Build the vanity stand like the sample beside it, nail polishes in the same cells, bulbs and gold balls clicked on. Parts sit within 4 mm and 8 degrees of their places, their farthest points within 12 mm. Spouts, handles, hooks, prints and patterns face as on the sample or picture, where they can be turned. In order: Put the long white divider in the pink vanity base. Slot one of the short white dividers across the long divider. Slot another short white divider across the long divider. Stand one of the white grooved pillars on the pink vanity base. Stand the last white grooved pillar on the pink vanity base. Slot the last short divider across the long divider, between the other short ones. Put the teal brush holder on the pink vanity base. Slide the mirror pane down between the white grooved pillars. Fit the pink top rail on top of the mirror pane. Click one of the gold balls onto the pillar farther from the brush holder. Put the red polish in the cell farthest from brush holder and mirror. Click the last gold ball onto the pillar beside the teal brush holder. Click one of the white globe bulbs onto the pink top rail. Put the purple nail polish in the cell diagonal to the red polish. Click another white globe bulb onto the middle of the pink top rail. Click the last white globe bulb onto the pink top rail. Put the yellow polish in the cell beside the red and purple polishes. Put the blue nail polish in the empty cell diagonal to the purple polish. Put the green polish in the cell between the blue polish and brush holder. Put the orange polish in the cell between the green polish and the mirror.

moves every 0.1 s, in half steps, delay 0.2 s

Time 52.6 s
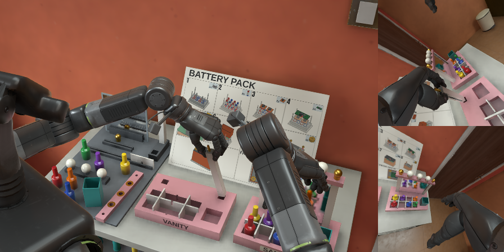C536 R549673428500600499585500553096t515488623i521606624m504606625r487607622l472604602e543653342 L513706499523597509409518537014t516470624i524441626m506441625r490456556l478458551e408690509

hold
L499500498502502499500
L499504496502504499500
L499506496
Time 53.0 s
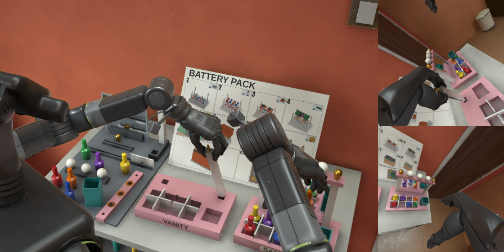C536 R549673428500600499585500553096t515488623i521606624m504606625r487607622l472604602e543653342 L513705499523597509409518538014t516470624i524441626m506441625r490456556l478458551e408690509

L497506497
L493502498
L488500496
L486498497t501485496i498509497m500505498
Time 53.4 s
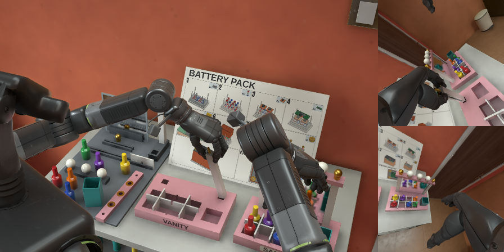C536 R549673428500600499585500553096t515488623i521606624m504606625r487607622l472604602e543653342 L513707498523597510410517539014t516470624i524441626m506441625r490456556l478458551e408690509

hold
L506498504496500508500
L522496509493500515500
L535494513492500520500
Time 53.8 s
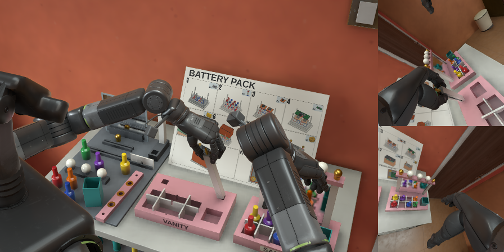C536 R549673428500600499585500553096t515488623i521606624m504606625r487607622l472604602e543653342 L511707498523597510410517539014t515470624i524441626m507441625r490456556l478458551e407691509

L538496516491500522500
L538496518491500522500
L536500517492500520500
L521504511494500513500
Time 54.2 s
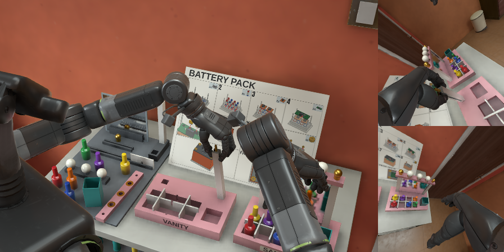C536 R549673428500600499585500553096t515488623i521606624m504606625r487607622l472604602e543653342 L517707500511599504408508538014t515470624i524441626m507441625r490456556l478458551e417685507

L506508506498500505500
hold
hold
hold
